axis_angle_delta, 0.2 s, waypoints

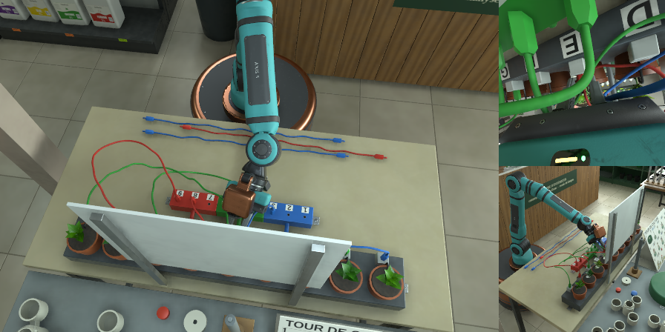R 829 92 92, 84 -21 -50, 24 97 0, 24. Camera 1138 201 1023, -48 -10 -87, -17 99 -2

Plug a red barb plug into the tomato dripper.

position: -1.2 0.3 1.8; rotation: -0.99 0.16 0.03 0.1; gripper: 3.0
